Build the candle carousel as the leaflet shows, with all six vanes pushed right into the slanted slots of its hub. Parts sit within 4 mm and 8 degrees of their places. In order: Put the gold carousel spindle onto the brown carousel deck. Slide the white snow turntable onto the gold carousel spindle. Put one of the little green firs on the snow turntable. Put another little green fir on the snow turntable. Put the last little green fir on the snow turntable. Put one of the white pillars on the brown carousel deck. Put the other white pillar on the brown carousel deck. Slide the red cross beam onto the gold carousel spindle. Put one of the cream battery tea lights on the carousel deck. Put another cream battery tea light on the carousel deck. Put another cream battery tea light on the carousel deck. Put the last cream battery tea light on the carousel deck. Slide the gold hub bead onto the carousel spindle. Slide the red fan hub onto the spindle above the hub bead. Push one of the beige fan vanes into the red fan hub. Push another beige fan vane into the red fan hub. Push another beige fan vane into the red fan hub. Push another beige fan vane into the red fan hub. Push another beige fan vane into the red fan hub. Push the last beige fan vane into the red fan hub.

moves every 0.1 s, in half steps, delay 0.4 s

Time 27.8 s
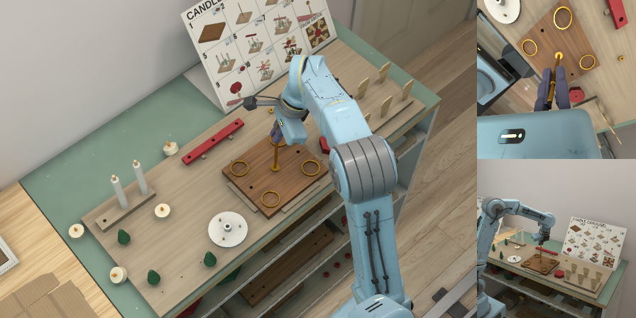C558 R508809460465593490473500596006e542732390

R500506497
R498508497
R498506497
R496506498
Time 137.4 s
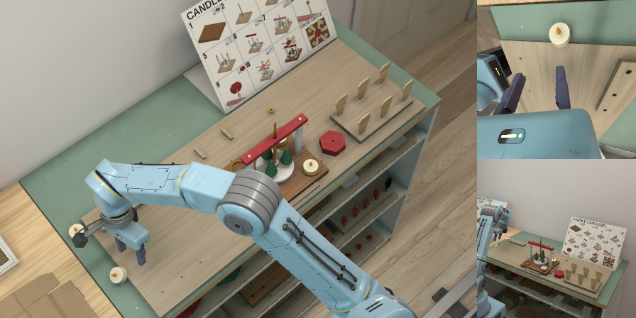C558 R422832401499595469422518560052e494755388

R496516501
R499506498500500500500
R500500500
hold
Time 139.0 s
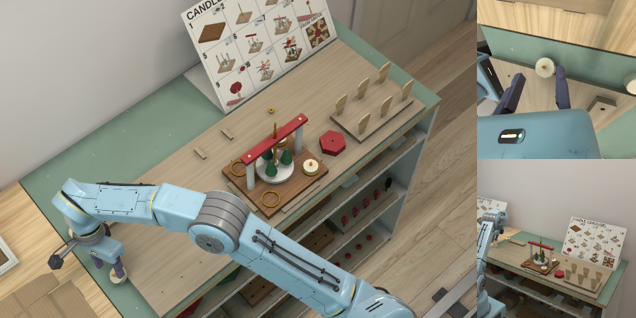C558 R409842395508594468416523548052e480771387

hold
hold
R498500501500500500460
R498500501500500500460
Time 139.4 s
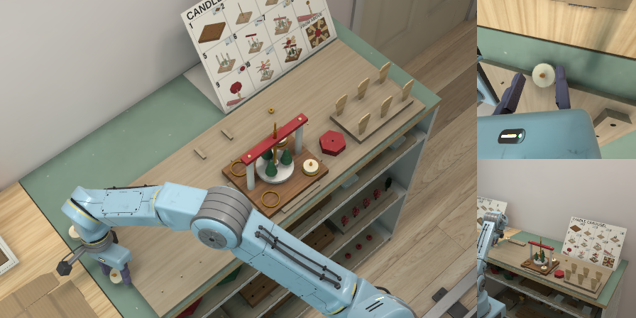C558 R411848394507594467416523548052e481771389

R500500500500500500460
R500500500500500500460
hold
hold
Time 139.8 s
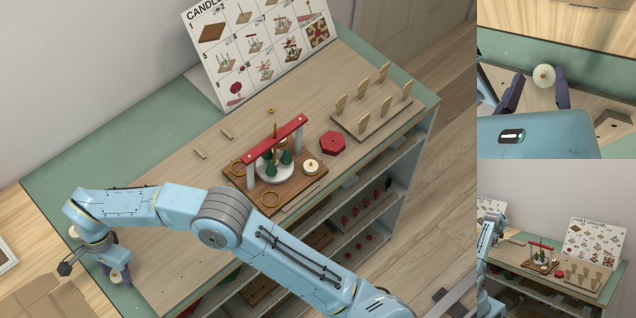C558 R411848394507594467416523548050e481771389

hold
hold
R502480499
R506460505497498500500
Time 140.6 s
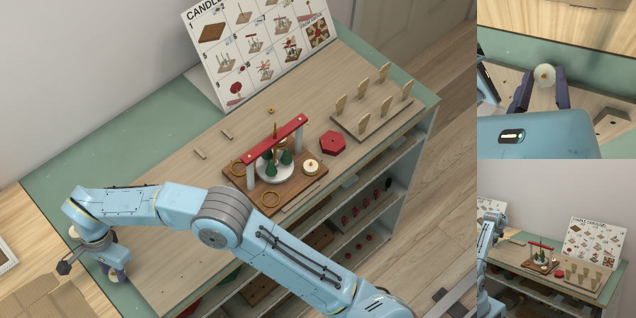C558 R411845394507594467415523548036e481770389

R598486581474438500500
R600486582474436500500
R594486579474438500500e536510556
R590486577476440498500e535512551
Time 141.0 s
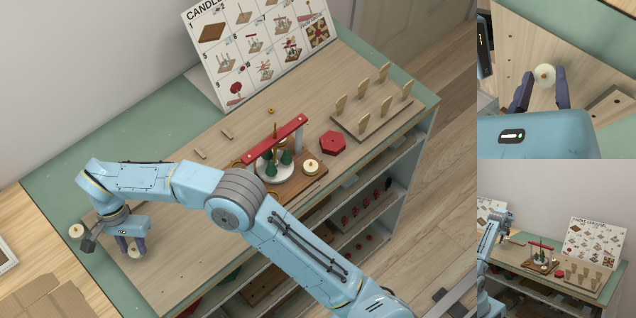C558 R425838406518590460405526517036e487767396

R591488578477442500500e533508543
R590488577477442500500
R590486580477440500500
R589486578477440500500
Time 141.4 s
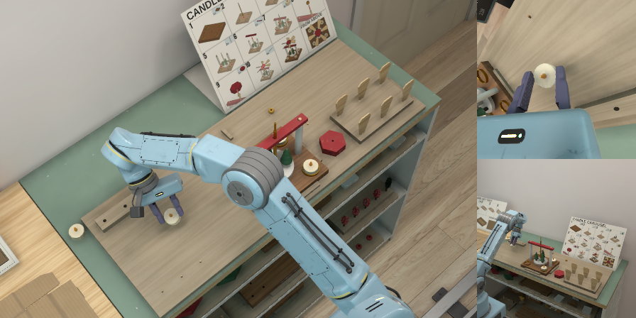C558 R446835423537582456409524467036e496768409

R589490578477442500500
R587492579479442499500
R572502566483452501500
R542518538490472500500
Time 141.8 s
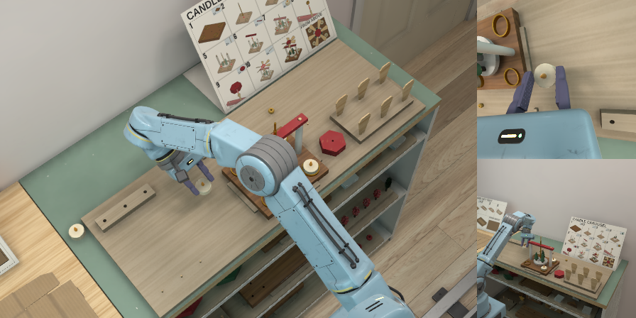C558 R465832440554576463432513428036e503769416

R517526515496488498500
R502516503
R500504500500498500500
hold
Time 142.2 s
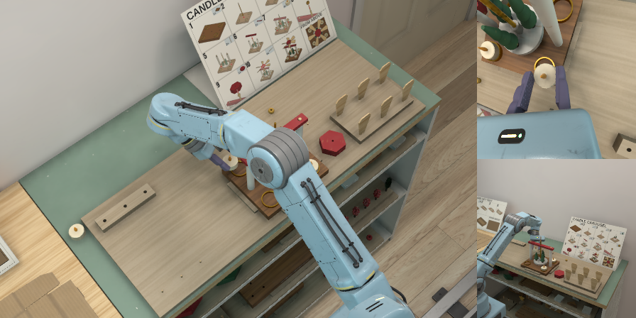C558 R482831455565571474463501407036e508767419

R500500500
hold
hold
hold
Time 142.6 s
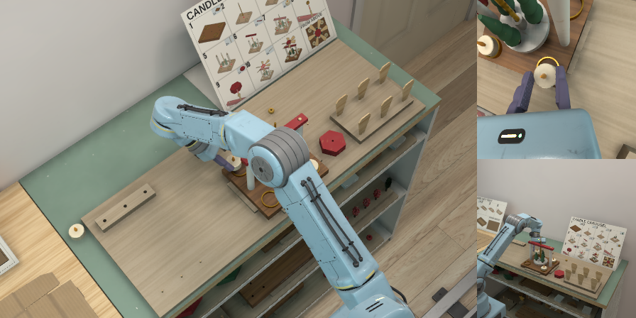C558 R483834456567571476466500406036e508768421

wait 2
R509502498501500502500
R516504498e522490508
R516506498
R512510499
hold
R503502500
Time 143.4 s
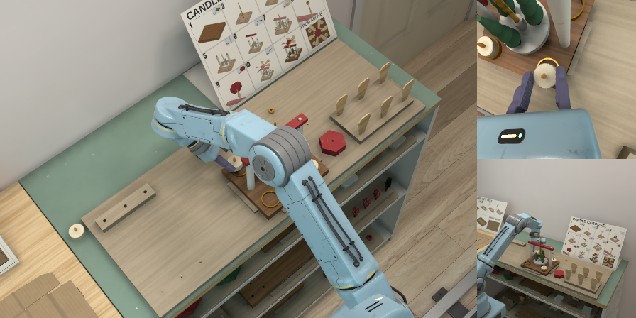C558 R484834455566571476466500406036e509767421

hold
hold
hold
R498504501
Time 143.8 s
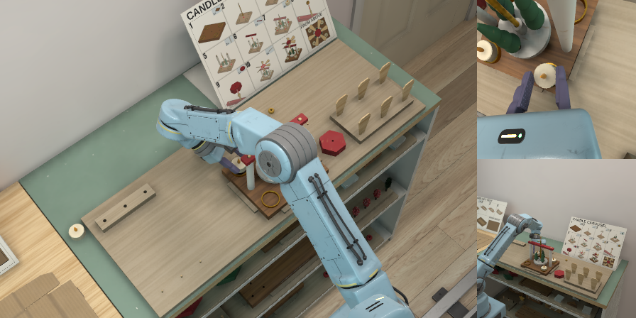C558 R486836455566571476466500406036e512766422

R500508503
R501508502
R502508499
R499508498
R500508500
R500506500
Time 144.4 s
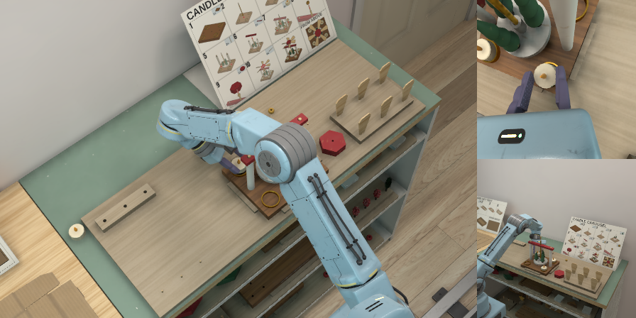C558 R486837455566571476466500406036e512767422

hold
hold
hold
R500500500500500500511
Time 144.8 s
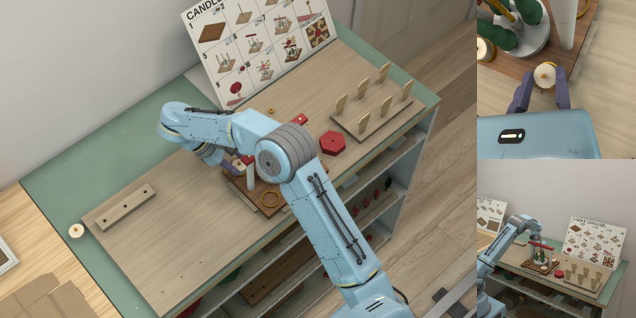C558 R486839455566571476466500406036e512768423

hold
hold
hold
hold
hold
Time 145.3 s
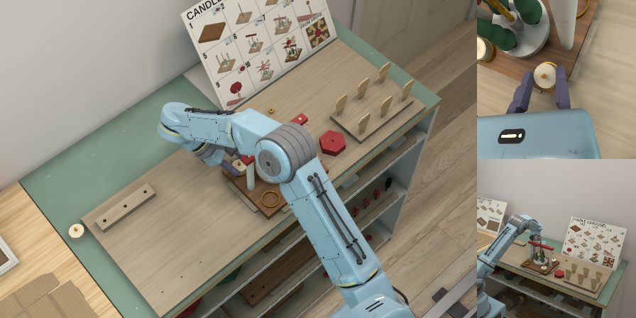C558 R486839455566571476466500406038e512768423

R490490500
R477480500501500502500
R462470500501498504500
R443466499499494508505
R418478480498484520500
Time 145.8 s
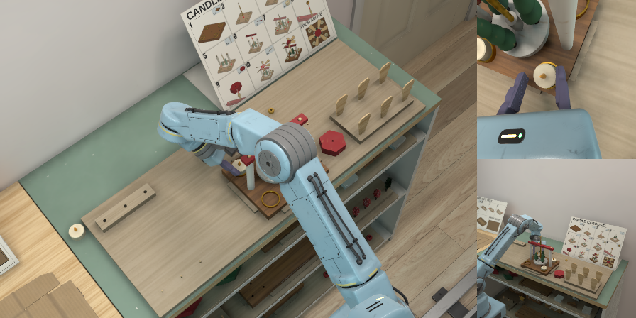C558 R486839455566571476466500406047e512768423

R399496462497476532500
R391502451497474538500
R388504450498472540500e484504489
R385504447498472540500e483508491
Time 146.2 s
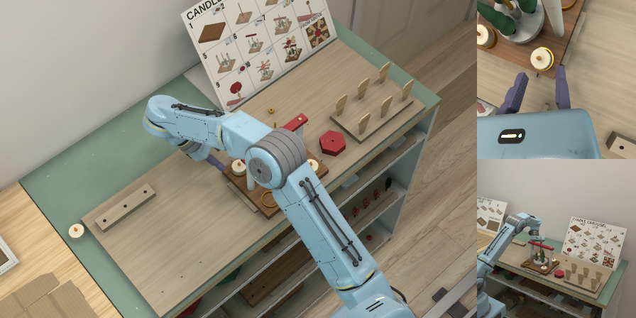C558 R475832455563575478469498405050e507769420

R385504447496472541500
R384504449496472541500
R383504447498472542500
R384502446498472542500
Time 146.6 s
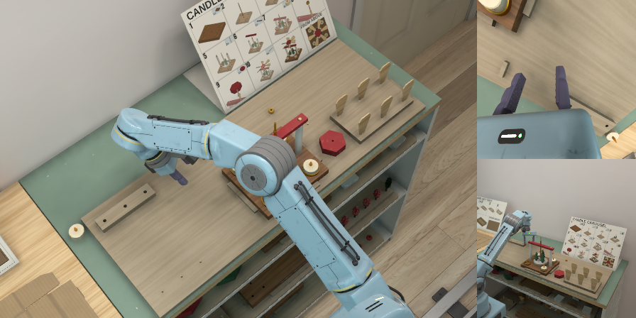C558 R454833446546588487488491401052e502769417

R383502444498472542500
R384502446496472541500e467534490
R383500444496472541500
R392504450497474538500
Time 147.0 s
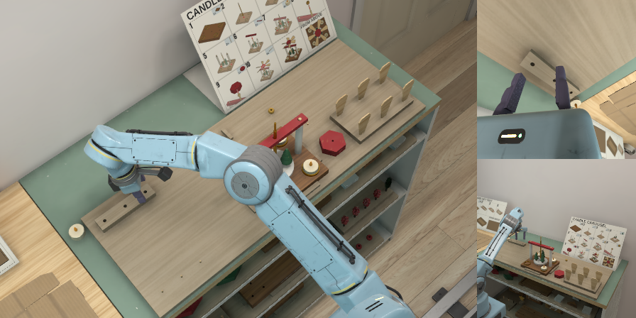C558 R426833433516598492516489402052e496772413

R403510454497478535500
R438522472498486524500
R473528488499494511500
R493520498
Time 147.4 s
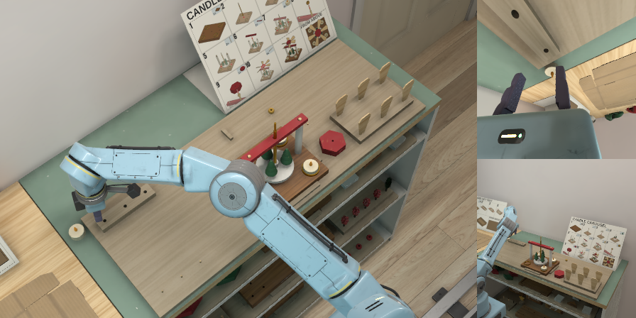C558 R401833421489599490538495408052e488779410

R498508501
hold
hold
hold
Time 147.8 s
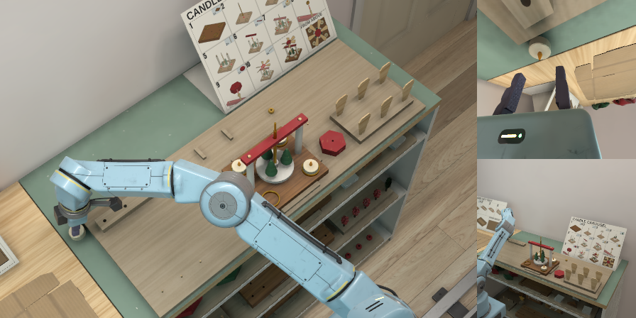C558 R390838416476596487547500412052e482786408

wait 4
R501520502
R501538504
R499546506
R498540504
R498528504
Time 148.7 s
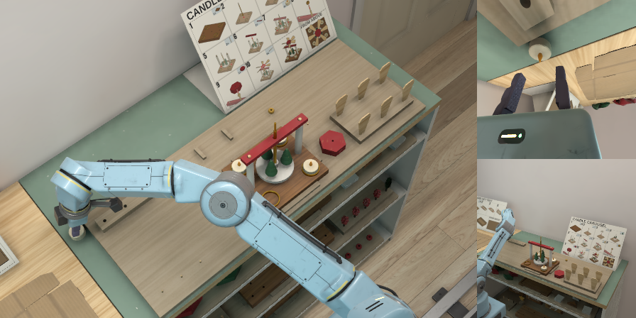C558 R390838416476596487547500412052e483786408

R498516504
hold
hold
R500500500500500500460
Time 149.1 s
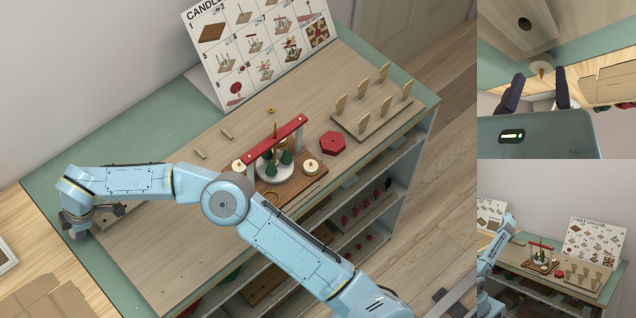C558 R390847417476596487547500412052e482790410

R500500500500500500460
R500500500500500500460
R500500500500500500460
R500500500500500500490
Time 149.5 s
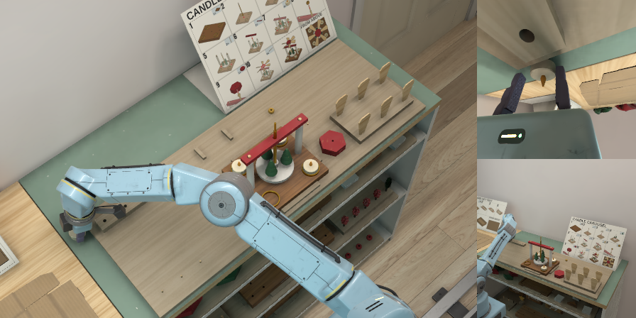C558 R390849417476596487547500412052e482791411

R500500500500500500490
R500500500500500500490
hold
hold
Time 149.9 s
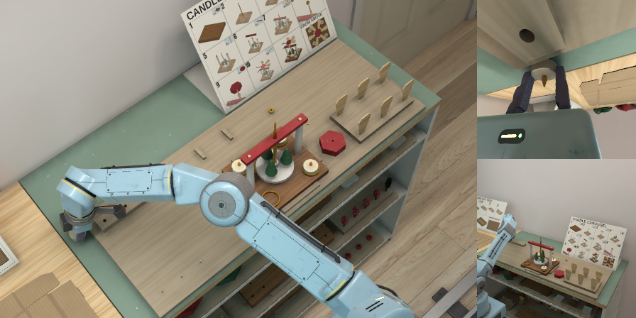C558 R390849417476596487547500412036e482791411

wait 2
R500480500
R503460500500502500500
R521450501501510502500e527462512
R542452508500520500500
R565460515500530500500
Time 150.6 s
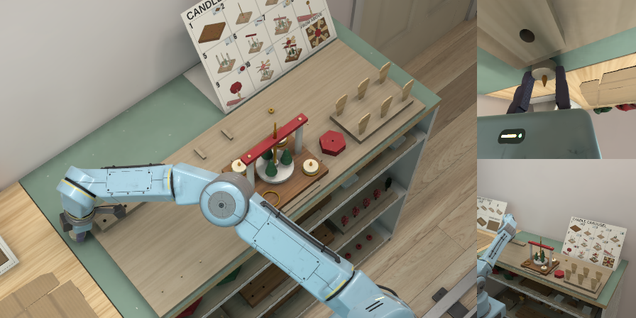C558 R390849417476596487547500412036e482791411

R581472513500538500500
R592478514500542500500
R605476517500548500500
R613472518500554500500
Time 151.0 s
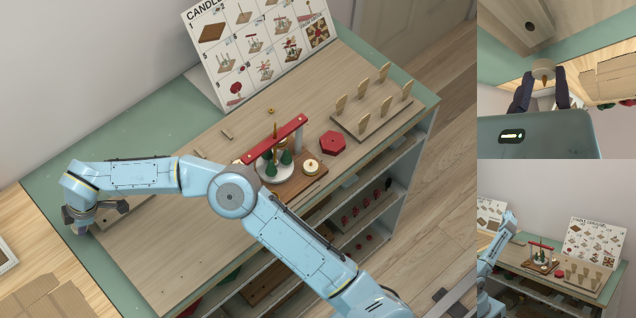C558 R394839418474596489540500408036e488783413

R616472519497554500500e595418482
R616474519499554498500e592424471
R616474519500554500500
R615472517500554500500
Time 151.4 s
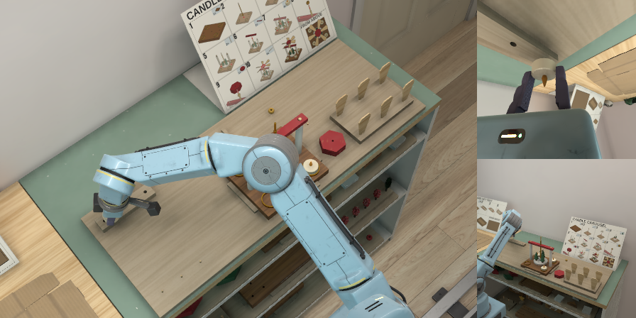C558 R414834421472596498508501400036e508764416

R619472519499554498500
R618472517499554498500
R619472519500556500500
R619476519500556500500
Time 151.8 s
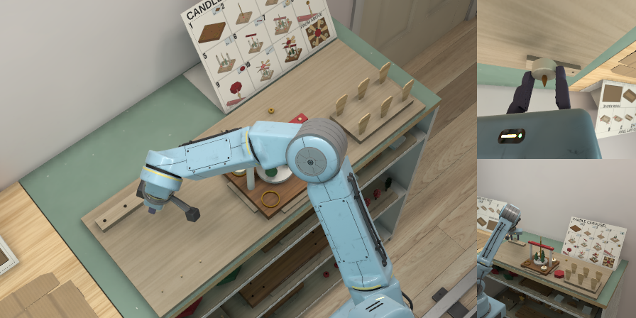C558 R440828425473596509467500406036e528746410

R619488519499554498500
R618502517499554498500e539474439
R613516518500552500500
R594530520500544500500
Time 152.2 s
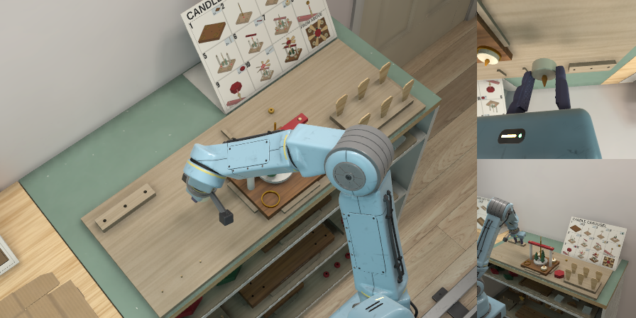C558 R466822429479596519431500427036e543733394

R562546520499530498500
R532552521499516498500
R511548517500506500500
R500534510
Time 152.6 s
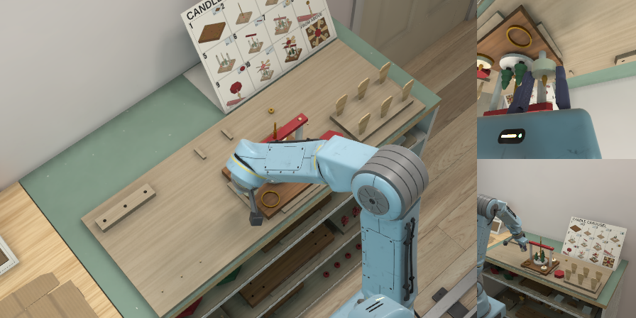C558 R489821432488596525410500457036e552727379

R498518504
hold
hold
hold
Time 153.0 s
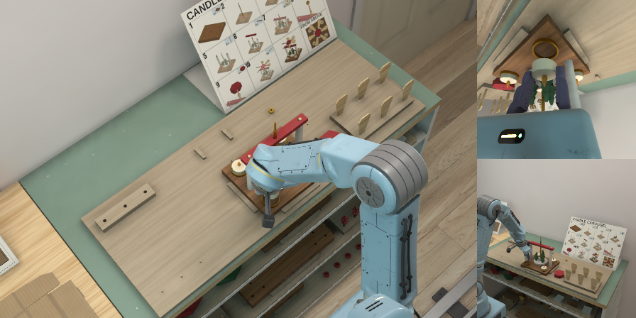C558 R501832437493596526403499475036e552729385

hold
hold
hold
hold
hold
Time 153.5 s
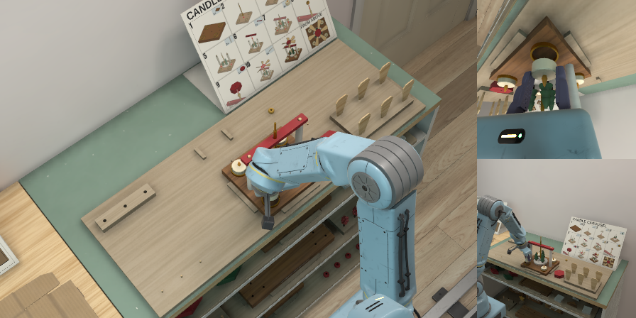C558 R501835437493596527403500475036e551729387

R500506497502500499500
R499512493
R498514494
R499512498
R500508500501500502500
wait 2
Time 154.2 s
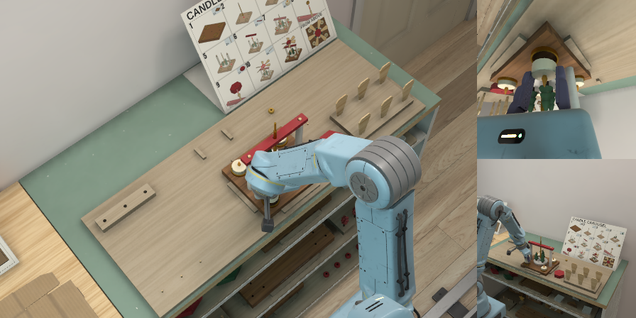C558 R501836436493596527403500475036e550729387

hold
hold
R500504500
R500508500
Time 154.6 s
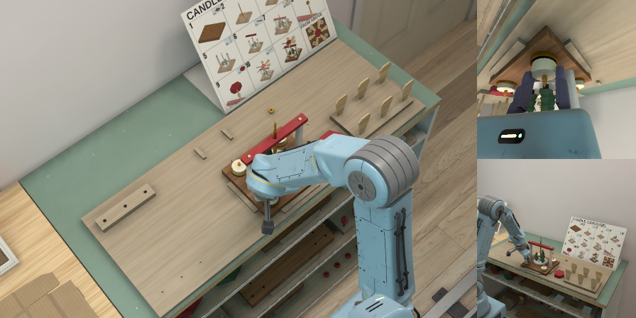C558 R501838436493596528403500475036e549730387

R500508500
R500508500
R500508500
R500508500
R500506500
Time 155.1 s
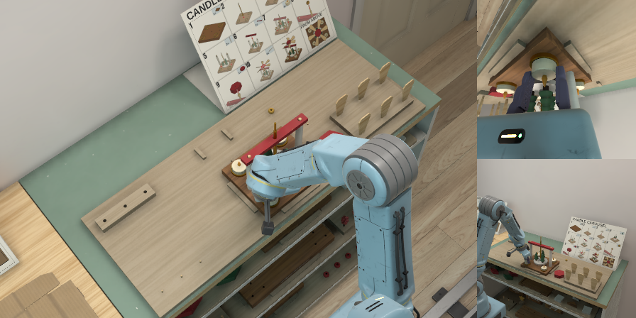C558 R501839436493596528403500475036e549730388

hold
hold
R500500500500500500500
hold
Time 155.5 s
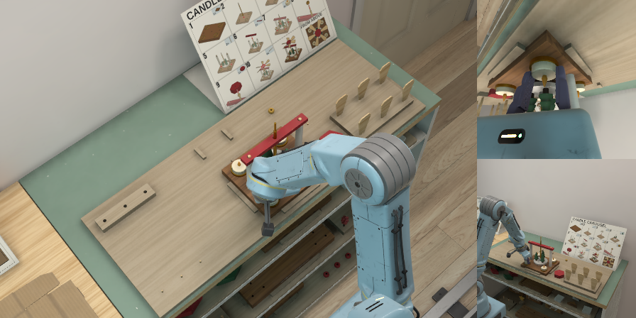C558 R501840436493596528403500475036e548730389

hold
hold
R500500500500500500511
hold
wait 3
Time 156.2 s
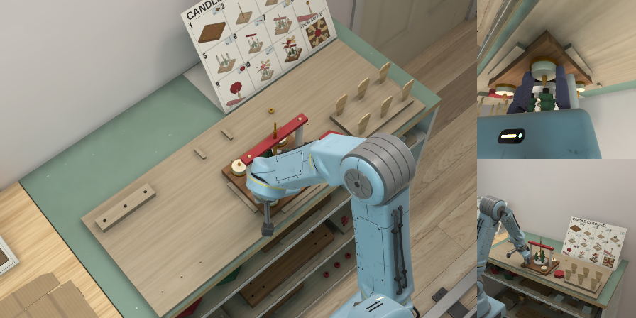C558 R501840436493596528403500475036e548730389

hold
R498490497
R498476491
R512458496496504501500
R532450505492510503481
R563462532485518504500
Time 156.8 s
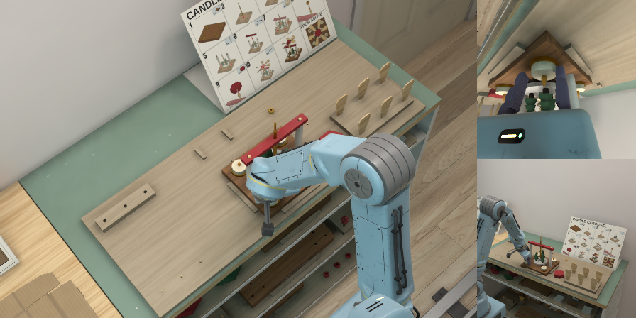C558 R501840436493596528403500475047e548730389

R587480556479526506500
R600488569476530508500
R601488568476530508500e555514541
R599490572475532507500e557522554
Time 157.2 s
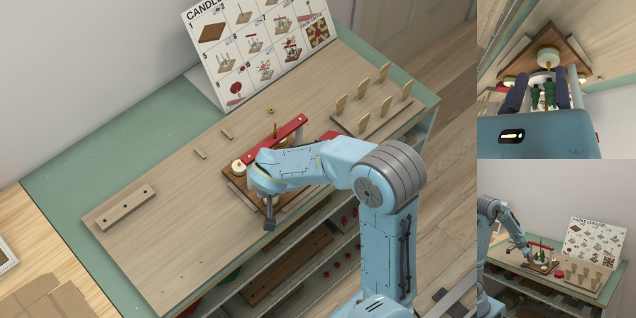C558 R504832436493596525402499479044e552728382

R591492578473534508500
R566494588472536509500
R539498599470540511500
R496506602469542509500
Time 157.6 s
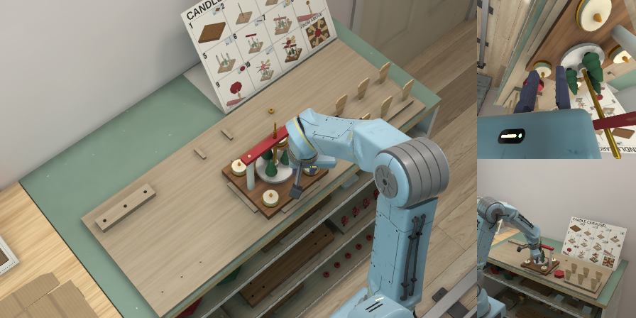C558 R524828449492599511400491501028e563729387

R457510602469540509500
R428514597472536509500e472588611
R415516586476532508500e459590600
R412516576479530506500e448590586
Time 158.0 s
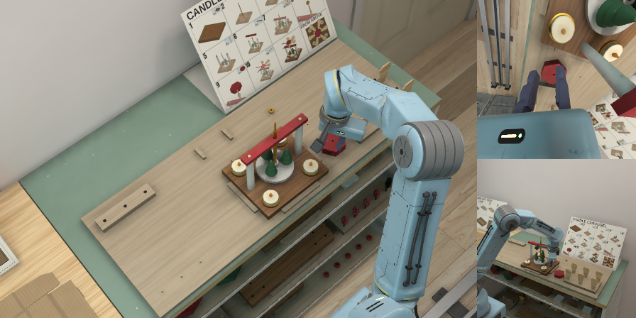C558 R538826466486599495404488526028e573738405

R414516572481526508500
R422514563483522508500
R437514552486520505500
R442514546488518504500
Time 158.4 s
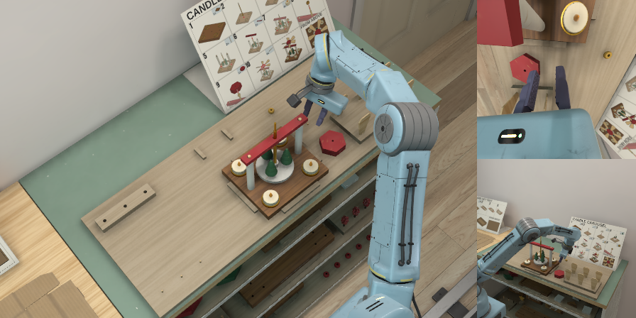C558 R526829489474594477419492557028e567757428

R454522536491514502500
R472532519496508501500
R487526510498504501500
R495514504
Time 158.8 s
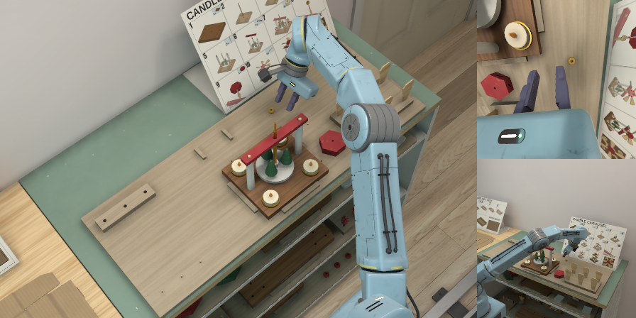C558 R511832503465589470431497572028e555776442

R497504500
hold
hold
hold
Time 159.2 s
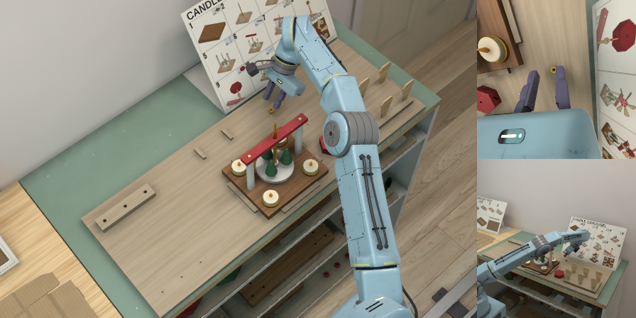C558 R504837509462587468436500577028e548788447

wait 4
R500516500
R499532498
R499536498
R500530497
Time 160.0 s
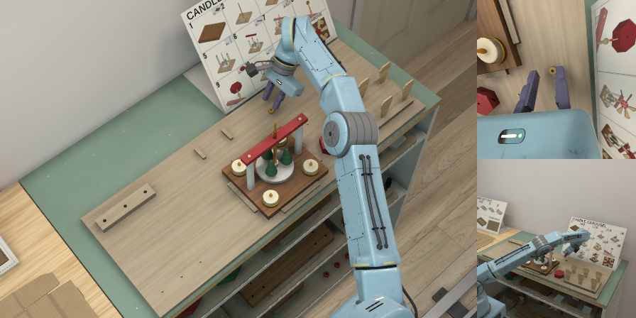C558 R504838509462587468436500577028e548788448

R503522498
R503512498
hold
R502500499
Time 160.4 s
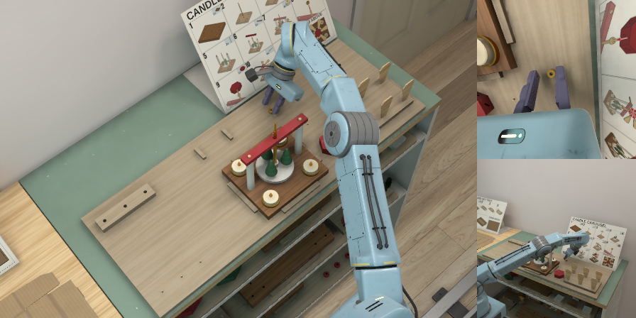C558 R504843509462587468436500577028e549789448

R502500499500500500484
R500500500
hold
hold
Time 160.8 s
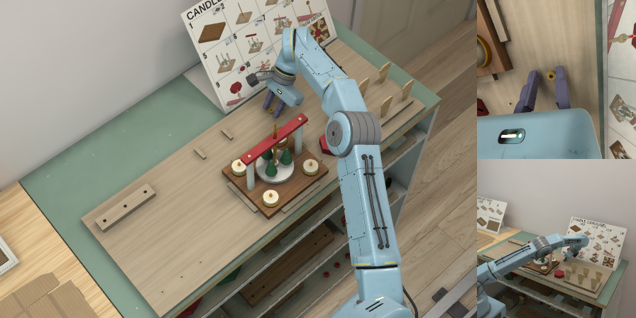C558 R504846508462587468436500577028e550789448

R500500500500500500494
hold
hold
R500484500
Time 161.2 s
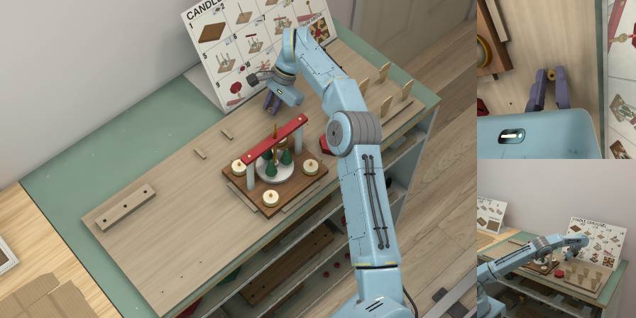C558 R504846508461587468436500577016e550789448

R500466497
R501448482
R502434463
R504418444e531410455
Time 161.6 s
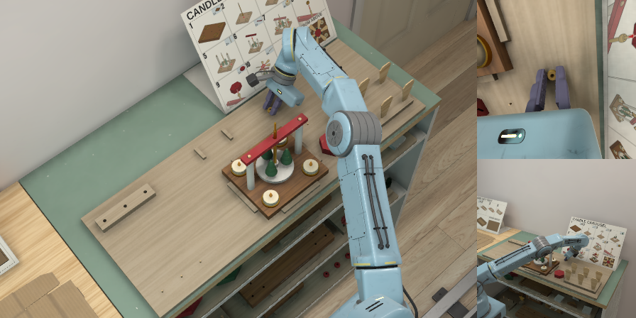C558 R504846508461587468436500577015e550789448

R503410429e534402446
R505408425
R504408424
R503406422
